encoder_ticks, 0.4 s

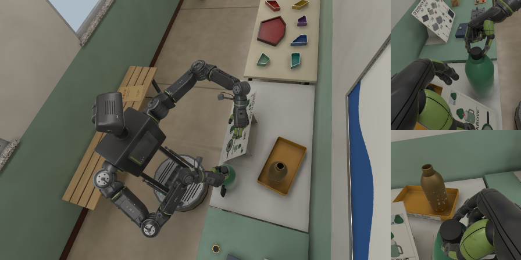R joints 62 14 -68 107 30 -70 102, 484 133 275, 3 68 -74, 100 -7 -2, 23, tips 15 20 124, 15 70 125, 7 45 63, -10 43 56, -22 42 51. L joints 109 75 -98 91 129 -75 -25, 436 328 364, -24 -24 -94, -69 72 -1, 76, tips 16 -1 124, 24 -92 125, 6 -93 125, -10 -40 66, -21 -39 60. Torso joints 441. Base. Camera 701 -77 1327, -40 28 -87, 83 52 -21
2749,2209,1273,3264,2385,1246,3206,23,15,20,124,15,70,125,7,45,63,-10,43,56,-22,42,51,3286,2901,933,3086,3516,1192,1767,76,16,-1,124,24,-92,125,6,-93,125,-10,-40,66,-21,-39,60,441,0,0,2048

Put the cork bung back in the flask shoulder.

2757,2225,1286,3280,2404,1236,3200,43,15,7,124,15,87,125,7,44,69,-10,41,62,-22,41,54,3287,2901,933,3088,3516,1192,1767,76,16,-1,124,24,-92,125,6,-92,125,-10,-40,66,-21,-39,60,441,0,0,2048
